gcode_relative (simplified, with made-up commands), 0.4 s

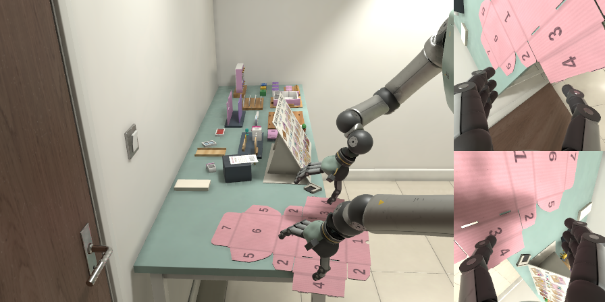R 473 -135 110, 57 -13 -81, 81 -6 58, 116, tips 0 -68 145, 23 66 147, 0 66 147, -23 66 147. L 487 231 111, 47 -42 -78, -60 50 -63, 114, tips 0 67 145, 23 -65 147, 0 -65 147, -23 -65 147. Base. Camera 429 1162 814, 24 -89 -40, -97 -24 -5

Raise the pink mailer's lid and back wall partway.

T1 G91 G1 X-27.5 Y21.5 Z-7.8 A-7.8 B2.3 C13.6 S103.0
T1 M100 (thumb) 0.0 2.1 -0.4
T1 M100 (index) 0.0 -5.9 0.1
T1 M100 (middle) 0.0 -4.1 0.1
T1 M100 (ring) 0.0 -6.5 0.2
T2 G91 G1 X34.8 Y-6.4 Z1.0 A-6.2 B-6.3 C-2.3 S102.7
T2 M100 (thumb) 0.0 -1.1 0.1
T2 M100 (index) 0.0 4.3 0.1
T2 M100 (middle) 0.0 4.3 0.1
T2 M100 (ring) 0.0 3.4 0.1
